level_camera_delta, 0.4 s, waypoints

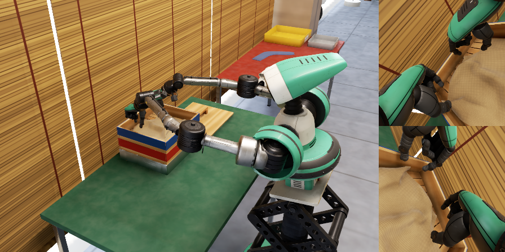R -195 902 1650, -17 96 21, -98 -15 -11, 35, tips 15 12 124, 15 82 125, 6 43 74, -10 41 66, -22 39 59. L -246 884 1517, -5 100 7, 57 8 -82, 22, tips 15 -21 124, 15 -73 125, 6 -43 74, -10 -40 66, -22 -39 60. Base. Camera 1095, 0 51 86, 100 1 0

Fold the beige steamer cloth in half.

R494508483532453497499t500500500i500500500m500500500r500500500l500500500 L500500500500500500501t500500500i499499500m500500500r500500500l500500500 B500500500
